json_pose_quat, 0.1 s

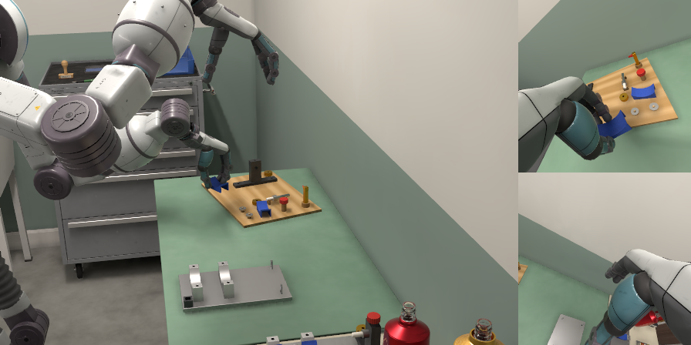R 700 -122 522, 0 0 -100, 100 0 0, 119, tips 21 -14 152, 30 130 154, 6 130 155. L 620 267 107, 0 2 -100, -75 -66 -1, 27, tips 21 -33 153, 34 -80 155, 10 -81 155. Camera 699 -1644 892, 3 93 -37, 100 -3 -2
{"right": {"position": [0.700, -0.122, 0.522], "rotation": [0.002, -0.707, -0.707, 0.001], "gripper": 0.119, "thumb": [0.021, -0.014, 0.152], "index": [0.030, 0.130, 0.154], "middle": [0.006, 0.130, 0.155]}, "left": {"position": [0.620, 0.267, 0.107], "rotation": [0.009, -0.910, 0.414, 0.004], "gripper": 0.027, "thumb": [0.021, -0.033, 0.153], "index": [0.034, -0.080, 0.155], "middle": [0.010, -0.081, 0.155]}}

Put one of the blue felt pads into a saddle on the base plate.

{"right": {"position": [0.700, -0.123, 0.523], "rotation": [0.002, -0.708, -0.707, 0.000]}, "left": {"position": [0.625, 0.216, 0.121], "rotation": [0.005, -0.897, 0.442, 0.002], "gripper": 0.012, "thumb": [0.023, -0.040, 0.152], "index": [0.034, -0.075, 0.154], "middle": [0.009, -0.077, 0.154]}}
